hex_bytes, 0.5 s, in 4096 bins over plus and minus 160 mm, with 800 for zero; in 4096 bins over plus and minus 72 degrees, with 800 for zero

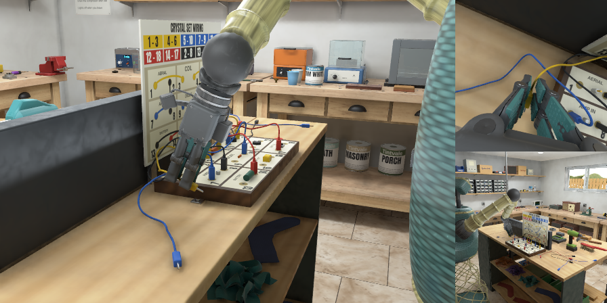R -80 267 775, -35 93 9, 26 0 97, 11. Base. Camera 1219, 0 27 96, 100 -2 0

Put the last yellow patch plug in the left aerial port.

74686C7DD9788934BEEC7800800800
